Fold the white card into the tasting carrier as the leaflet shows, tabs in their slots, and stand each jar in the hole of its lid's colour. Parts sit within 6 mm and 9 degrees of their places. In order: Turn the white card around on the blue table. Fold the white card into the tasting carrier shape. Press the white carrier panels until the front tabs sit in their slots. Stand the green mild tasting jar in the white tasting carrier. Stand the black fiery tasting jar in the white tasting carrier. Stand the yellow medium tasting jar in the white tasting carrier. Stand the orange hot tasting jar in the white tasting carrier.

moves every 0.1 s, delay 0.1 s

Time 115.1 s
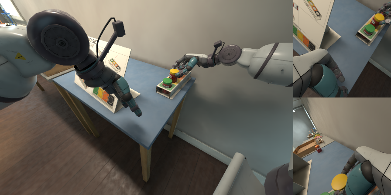C543 R541578389422560484479500598028t522523653i522588655m509556579e665538286 L491567309559572463523441423004t521459653i524424655m509445593e370536245 E460542

R500514499
R500509499
R500504500e500504500
hold
hold
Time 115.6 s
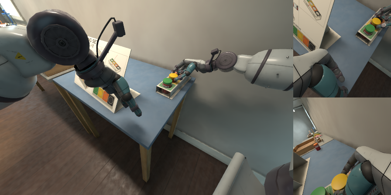C543 R541583389422560484479500598028t523523653i522588655m509556579e665539287 L491567309559572463523441423004t521459653i524424655m509445593e370536245 E460542

Rt501523495
hold
R500500500
hold
hold
hold
R500500500
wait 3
Rt501521496i503480495
Rt500510498i501490498
Rt501500500i500500501
Rt500499500i500501500
hold
Rt500499500i500500499
Rt500499500i500501500
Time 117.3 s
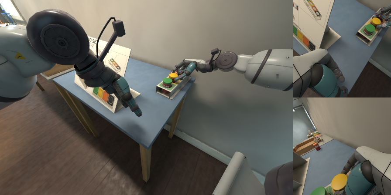C543 R541583389422560484479500598032t522520653i522590655m509556579e665539287 L491567309559572462523441423004t521459653i524424655m509445593e370536245 E460542

Rt500495500i499506500m500500501
Rt499493500i499511500m500499506
Rt499491500i499512500m500500507
Rt500491500i500511500m500500507
Rt500494500m499500507
Rt500498500m499499506
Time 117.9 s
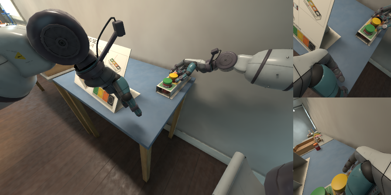C543 R541583389422560484479500598051t522509653i521606655m509555588e665539287 L491567309559572462523441423004t521459653i524424655m509445593e370536245 E460542

hold
Rm500500502
hold
R500501500
R502499500
R506495501
R510489502
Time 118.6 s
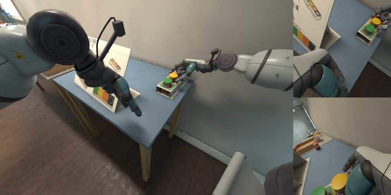C543 R542583389422560484479500598051t521509653i521607655m508555593e665539286 L491567309559572462523441423004t521459653i524424655m509445593e370536245 E460542

R514483503
R512480506
R506480509500501499500
R493484514500501498500
R480489518500502497500
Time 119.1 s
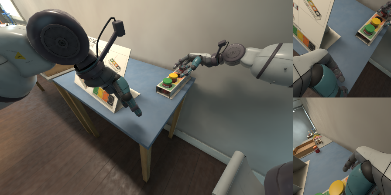C543 R547574392422561484480500598051t521509653i521607655m508555593e665538286 L491567309559572463523441423004t521459653i524424655m509445593e370536245 E460542

R467493522500502497500e486491535
R459495524500503497500e481493542
R455496526501503496500e477496546
R453496526501503496500
R453497525501503496500
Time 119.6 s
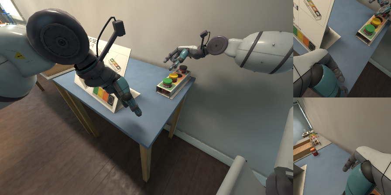C543 R528571404425565487484501599051t521509653i521607655m508555593e654535308 L491567309558572462523441423004t521459653i524424655m509445593e370536245 E460542

R454497526501504496500
R454496526501504496500
R453496526501504497500
R453496526501504497500
R454497526501503496500
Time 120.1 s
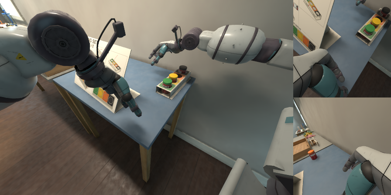C543 R504570418429570491489502599051t521509653i521607655m508555593e637537331 L491567309558572462523441423004t521459653i524424655m509445593e370536245 E460542

R454497525501503496500
R454497526501504496500
R454498526501504496500e454500533
R453499526501503496500
R453498526501503496500
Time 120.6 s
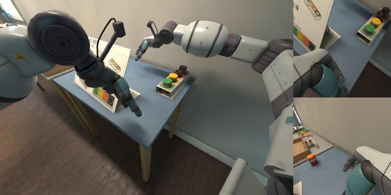C543 R480568432434575495494502600051t521509653i521607655m508555593e613538350 L491567309558572462523441423004t521459653i524424655m509445593e370536245 E460542

R453500525501504496500
R454500526502504496500
R454500526502504496500e447496520
R454500526501504496500e444494518
R454499526501504496500e441495516
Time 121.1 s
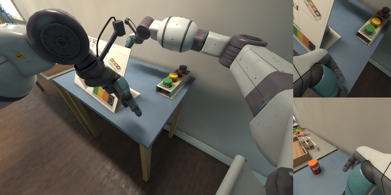C543 R455569446439579498500502600051t521509653i521607655m508555593e585537362 L491567309558572462523441423004t521459653i524424655m509445593e370536245 E460542

R453500526501503496500e440497512
R453500526502503496500e437495510
R454499526502504496500e436494506
R454500525502504496500e434495502
R457499524502503496500e433494499
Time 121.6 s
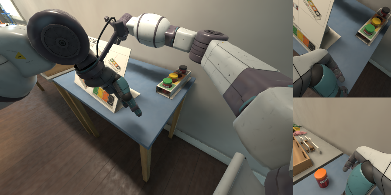C543 R431569460444583501505502600051t521509653i521607655m508555593e551535366 L491567309558572462523441423004t521459653i524424655m509445593e370536245 E460542

R462500521502503497500e438495496
R472499517501503498500
R481499512501502498500
R490498507502502499500
R497499503
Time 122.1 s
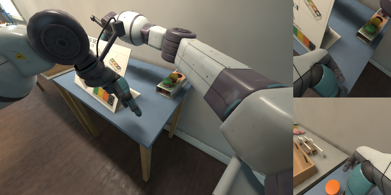C543 R416570469449586503508501600051t521509653i521607655m508555593e527534364 L491567309558572462523441423004t521459653i524424655m509445593e370536245 E460542

hold
hold
hold
R498502500t500503500i500497500
R497505500t500505500i500496500
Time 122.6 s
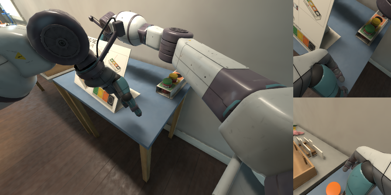C543 R415569470448586505509500600051t521509653i521607655m508555593e527534364 L491567309559572462523441423004t521459653i524424655m509445593e370536245 E460542

R495511501i500496500
R494515502t500504500i500496500
R492519502t500504500i500495500
R491520501t500504500i500495500
R491520501t500504500i500495500
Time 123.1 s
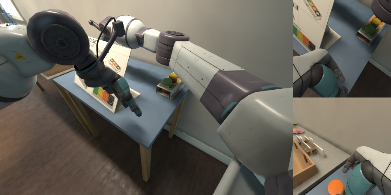C543 R412577470448586505509500600041t522516653i522600655m508555593e523538363 L491567309558572462523441423004t521459653i524424655m509445593e370536245 E460542

R492517501t500504500i500495500
R495513501t500504500i500495500
R496510500t500504500i500495500
R498505501500500500500t500504500i501494500
Rt500499500i501494500
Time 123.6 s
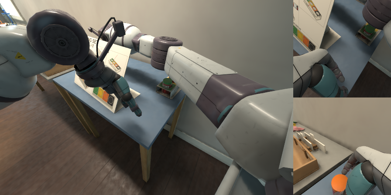C543 R409584471449586505509500600032t521521653i522592655m508555593e518541362 L491567309558572462523441423004t521459653i524424655m509445593e370536245 E460542

Ri501494500
Rt500504499i500496499
Rt501514498i501490498m500500497
Rt501522496i502483496m500499496
Rt501523496i502481495m500500496
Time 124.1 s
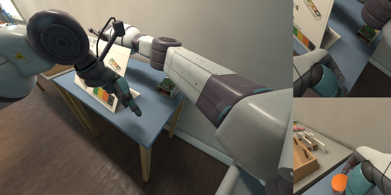C543 R409584471449586505509500600029t522522653i523588655m508555591e518541362 L491567309559572462523441423004t521459653i524424655m509445593e370536245 E460542

Rt502523496i503479495m500500496
Rm500500496
R501496500m500500496
R500492500m500500496
R500483500e501488500
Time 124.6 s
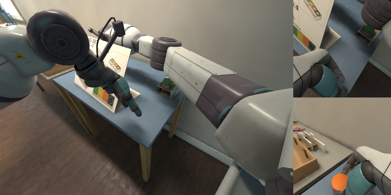C543 R409583471449586505509500600027t521523653i523588655m508555584e518540362 L491567309559572462523441423004t521459653i524424655m509445593e370536245 E460542

R501476499m500500496
R507470496
R514471493500499500500
R525477490500498500500m500501498
R534485486499497500500
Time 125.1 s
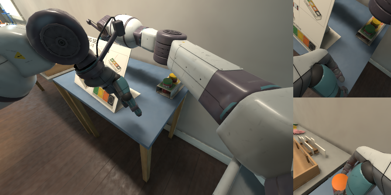C543 R413571469449586505508499600027t521523653i523588655m508555580e528534364 L491567309559572463523441423004t521459653i524424655m509445593e370536245 E460542

R542492482499497500500e563498508
R546498479499496500500e565499506
R548500477499496500500e567502501
R549501477499496500500e564503498
R549500477499496500500e561503495
